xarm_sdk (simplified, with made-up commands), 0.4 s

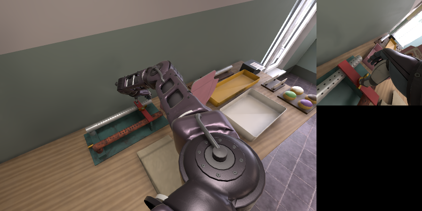R 519 -488 179, 5 -2 -100, -14 -99 2, 53, tips 12 7 105, 18 72 105, 3 72 105, -10 73 102, -23 74 91. Base. Head -54 48. Camera 98 -68 773, 40 -55 -74, -81 -59 0
arm.set_servo_cartesian([518.7, -488.5, 179.1, 179.1, -3.0, -8.2])
arm.set_gripper_position(554)
arm.move_thumb(12.3, 7.0, 104.7)
arm.move_index(17.6, 71.9, 105.4)
arm.move_middle(3.4, 72.2, 105.0)
arm.move_ring(-10.4, 72.7, 102.3)
arm.move_little(-22.9, 74.2, 91.4)
base.move(0.0, 0.0, 0.0)
head.move(-54.1, 47.5)

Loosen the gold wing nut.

arm.set_servo_cartesian([508.0, -486.5, 146.1, 179.1, -2.9, -10.7])
arm.set_gripper_position(557)
arm.move_thumb(12.1, 6.3, 104.7)
arm.move_index(17.6, 72.4, 105.5)
arm.move_middle(3.4, 72.3, 104.9)
arm.move_ring(-10.5, 72.1, 102.2)
arm.move_little(-22.6, 74.4, 91.6)
base.move(-0.1, -0.1, 0.0)
